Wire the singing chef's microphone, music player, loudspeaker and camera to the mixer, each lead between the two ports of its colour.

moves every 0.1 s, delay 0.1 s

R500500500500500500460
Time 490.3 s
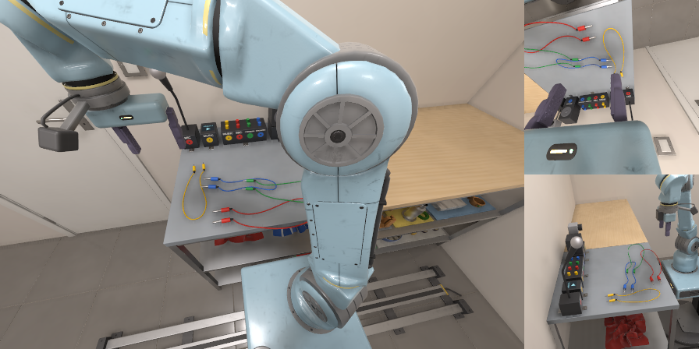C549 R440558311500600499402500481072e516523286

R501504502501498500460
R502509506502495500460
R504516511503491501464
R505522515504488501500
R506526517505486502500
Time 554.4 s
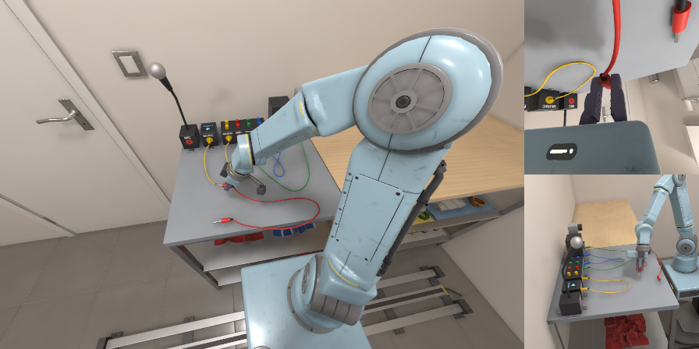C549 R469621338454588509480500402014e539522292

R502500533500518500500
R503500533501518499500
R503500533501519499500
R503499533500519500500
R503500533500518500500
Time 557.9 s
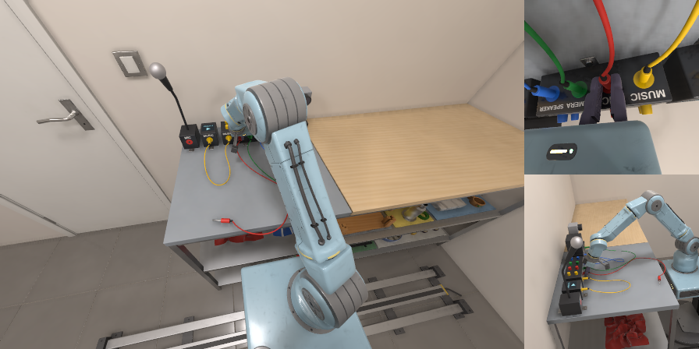C549 R471628412492590544401500483014e504543323

hold
hold
R499499505
R500499500
hold
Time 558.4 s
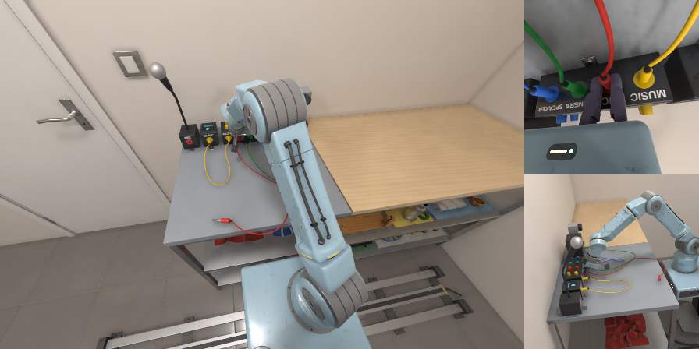C549 R471628412492590544401500483014e504543323

R500499499
hold
hold
R500499499500500500512
hold
hold
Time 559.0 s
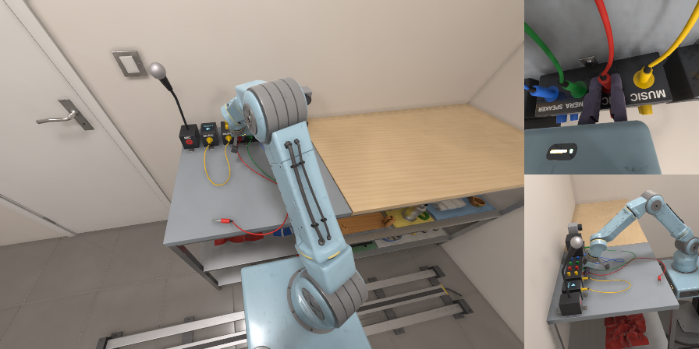C549 R471628411492589544402500483019e504543322

hold
hold
hold
R501492495500498500500
R501484488500496500500
R501478479500492500500
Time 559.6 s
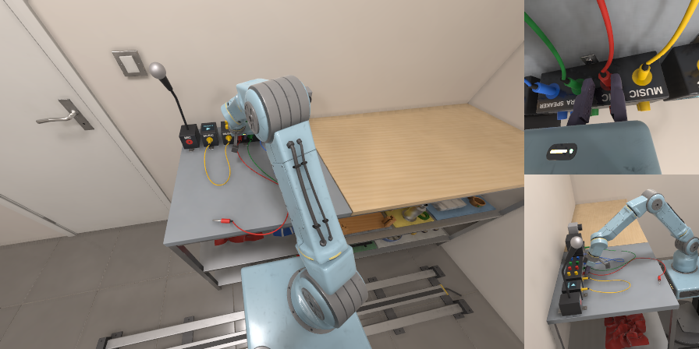C549 R471625410491589545402500481026e505542321

R500477471500488500500
R501483463501486500500
R500491457500483500500
R499497455500482500500
R500498455500483500500
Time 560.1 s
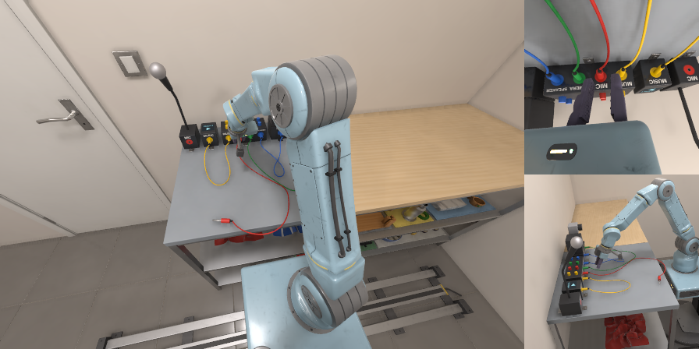C549 R471617391480589541410500456026e516531309

R499498454500483500500
R499498455500482500500
R499498455500482500500
R499498454500482500500
R499498454499482500500
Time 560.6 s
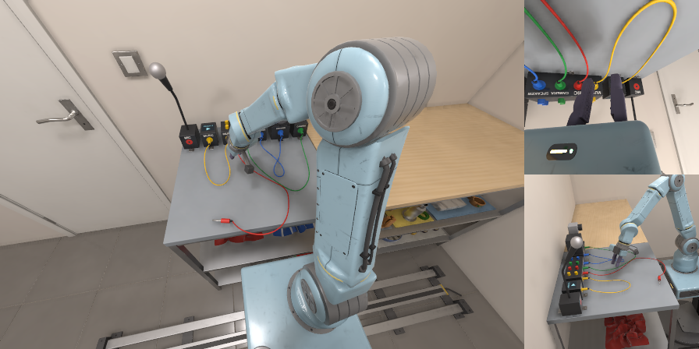C549 R471615366467588533429500429026e527524296

R500498454499482500500
R500498453500482500500
R499498454500482500500
R499498454500482500500
R500498454500482500500
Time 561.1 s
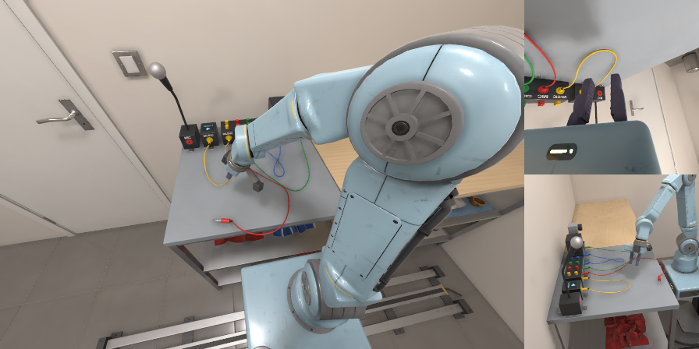C549 R471614341458588521456500410026e533519281

R500497454500482500500
R500497456499483500500
R500498459499484500500
R500498465500486500500
R500499474500489500500
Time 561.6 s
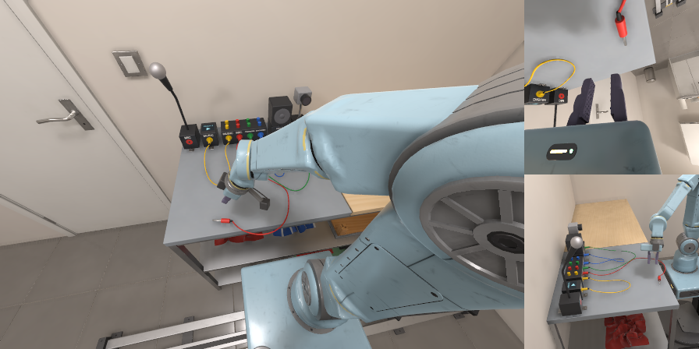C549 R471613317454588507486500401026e533518262

R501499482500493500500
R501499491500497500500
hold
R500501500499499500500
hold
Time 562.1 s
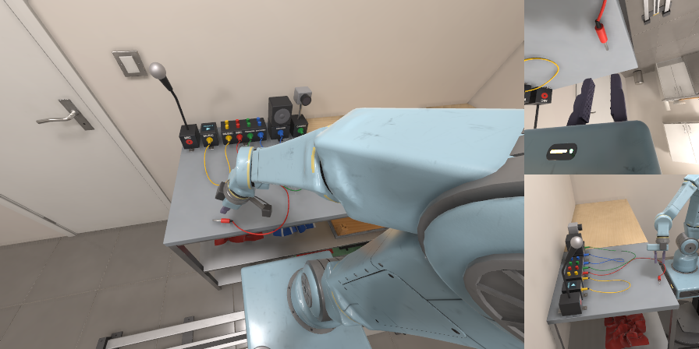C549 R472612310453588503495500400026e535519255

R500500501500500500500
hold
R500505500e500504501
R500513500e500513501
R500521500e500519502
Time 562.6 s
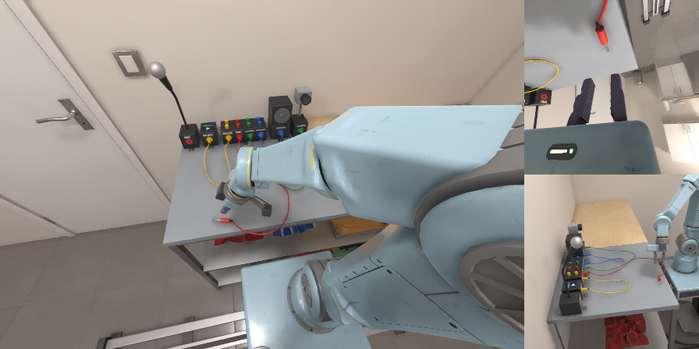C549 R472613310453588502496500400026e534518256

R499524500e500521503
R500525500e500521504
R500522500e500521501
R500515500e500521495
R500507500e500514493
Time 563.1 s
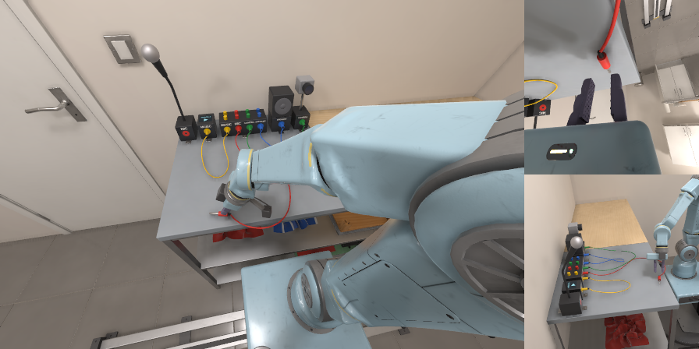C549 R472614310453588502496500400026e534517257

R500501500
hold
hold
hold
R497507500500501500500
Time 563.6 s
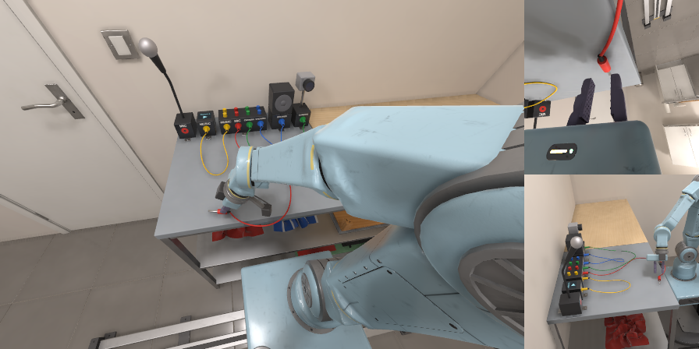C549 R471612310453588502496500400026e534519256

R494514500
R495516501
R497514500
R498511500
R499508500
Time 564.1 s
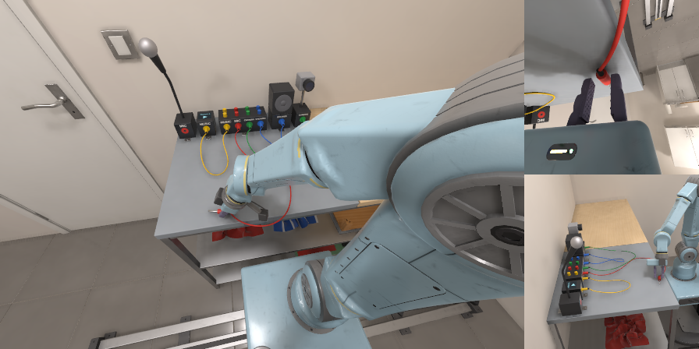C549 R469619310453588503495500400026e533518263

hold
hold
R500501500500501500500
R500501500500501500475
hold
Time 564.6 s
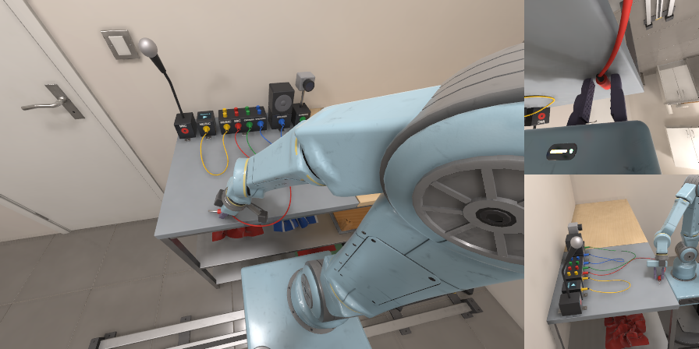C549 R469620310453588503494500400026e533518265

hold
hold
hold
hold
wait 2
R499489502500502500500
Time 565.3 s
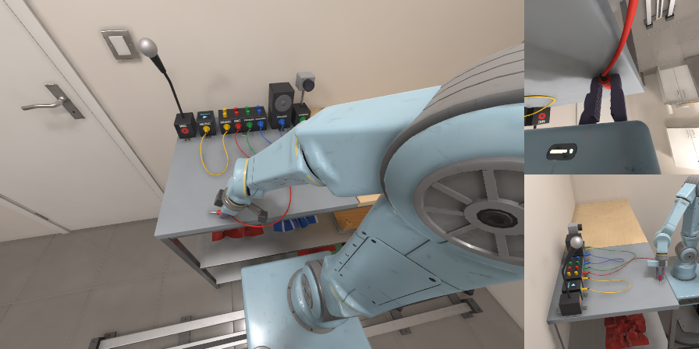C549 R469620310453588503494500400014e533518265

R497477506500505500500
R491469513500510500500
R485469521499514500500
R481479526500515500500
R480492529500514500500
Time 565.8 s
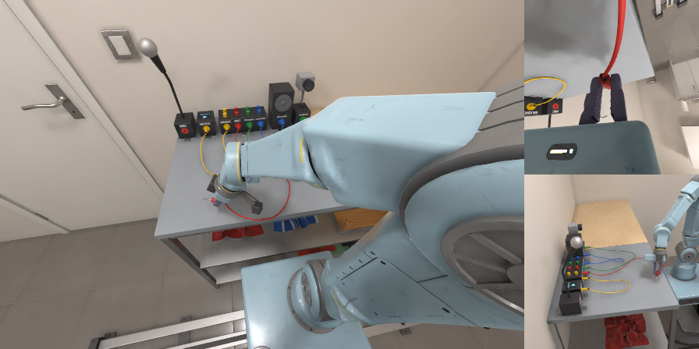C549 R465608316454588509480500402014e533519259

R480498530500514500500
R480499530500514500500
R479499530500514500500
R478500532500514501500e489505536
R476500534500516500500e483507532
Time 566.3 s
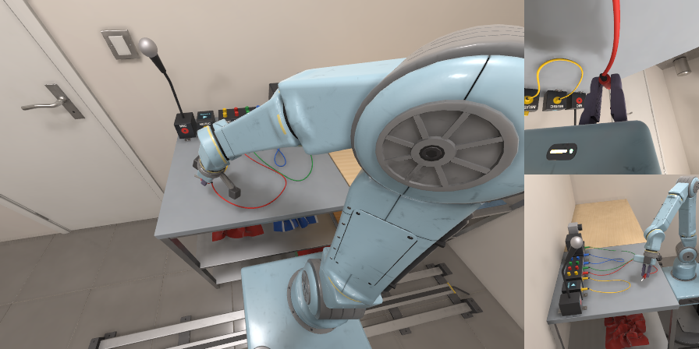C549 R454606332458589520456500410014e531519278

R474500538500518500500
R472501542500519500500
R473499540501519500500
R472499541501520500500
R472500541500520500500
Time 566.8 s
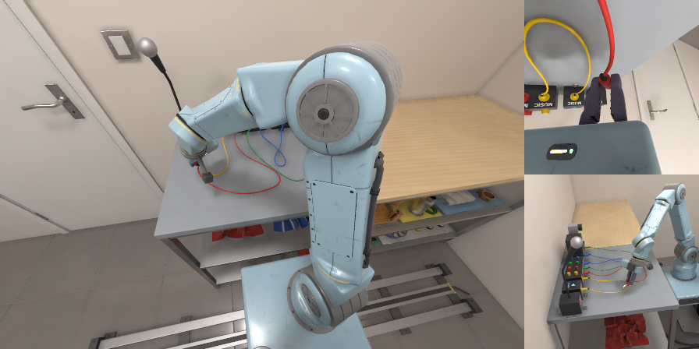C549 R440606352467589532430500428014e519525295

R473500541500519501500
R472500542500520501500
R473501541500520500500
R474503540500519500500
R479508537500517500500
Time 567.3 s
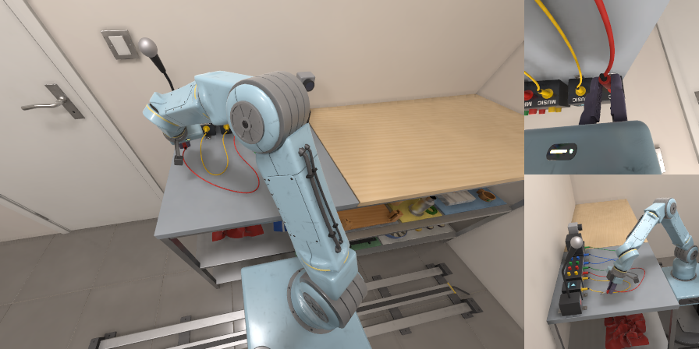C549 R425607375481589542409500459014e499537308

R485511532500514501500
R491513525500511501500
R496512517500508500500
R498507508
hold
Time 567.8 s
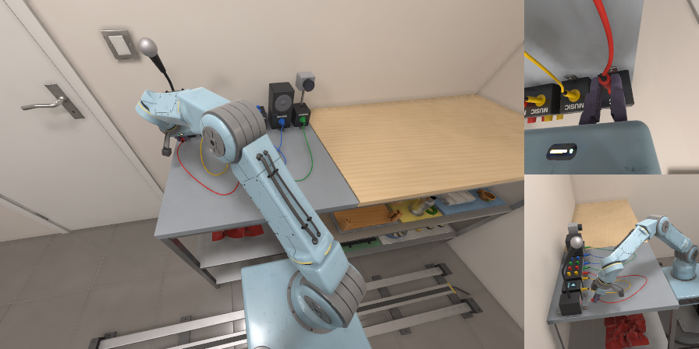C549 R417613390492589545402500482014e485551317

hold
hold
R499500504
R499499507
R499500508
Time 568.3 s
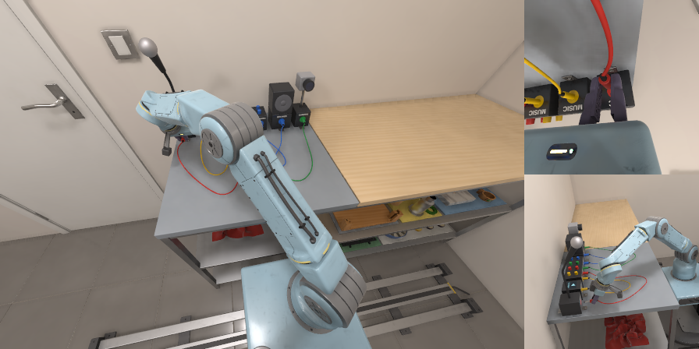C549 R417613392492589545402500483014e484552318

R499499507
R498500509
R498500510
R498500512
R498500512
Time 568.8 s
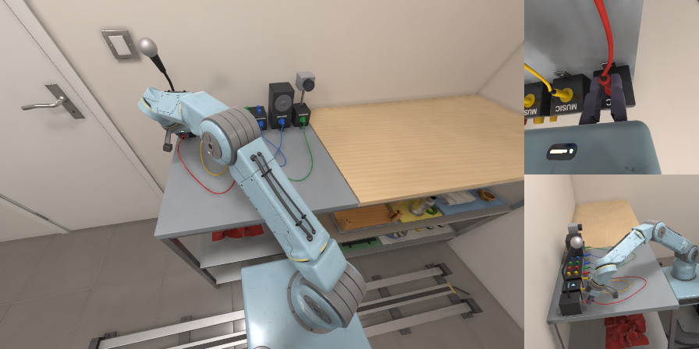C549 R416613397492589545402500482014e483556321

R498500512
R498500512
R498500515
R498500516
R499500512
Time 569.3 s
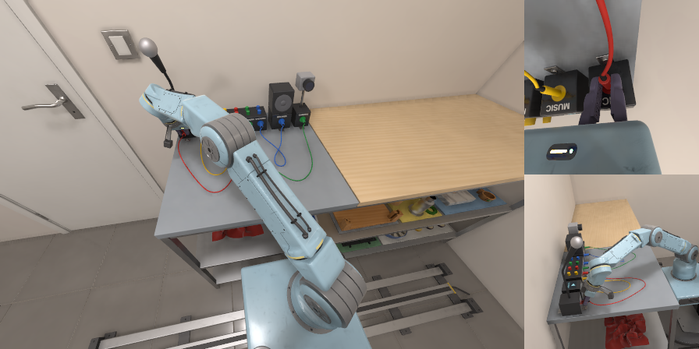C549 R415613402492590544401500483014e480561325

hold
hold
R500500504
R501500500
R501500499
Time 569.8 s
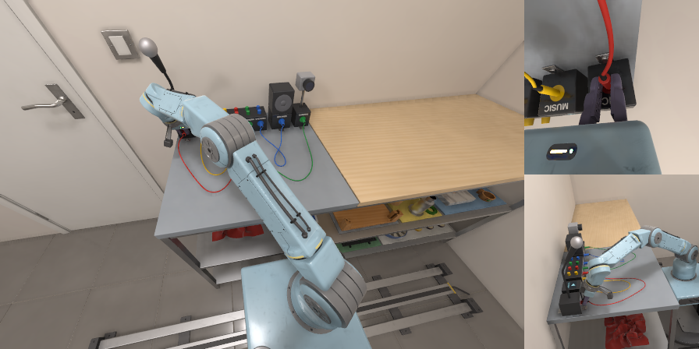C549 R415613402492589544402500483014e480562325

hold
hold
R501500499501500500511
hold
hold
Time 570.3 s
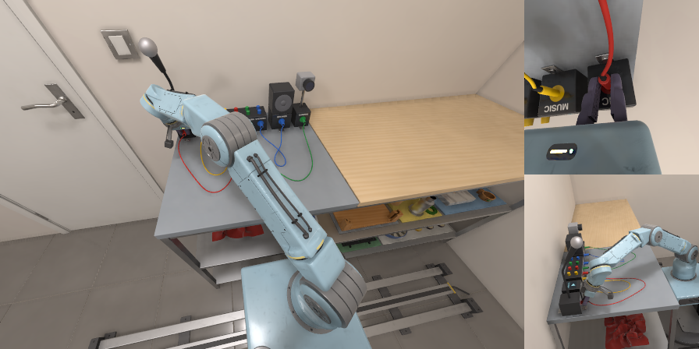C549 R415613401491589545402500482021e481561324

hold
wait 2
R501492496
R502483491
R502475485
R502472480499500500540
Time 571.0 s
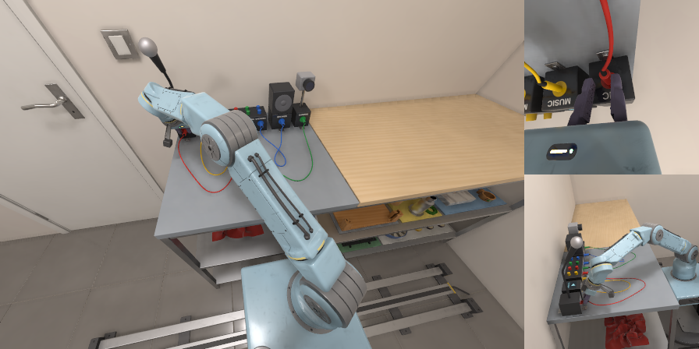C549 R415609400491589546402500482025e482558323

R503470473500500500540
R505470468500500500540
R506475469500500500533
R505480473
R504485478
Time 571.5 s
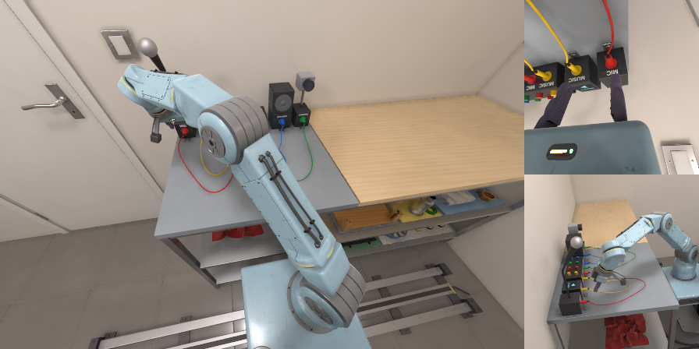C549 R417594385491589546402500482067e487546312

R502489485
R501495493
hold
R500500500
hold
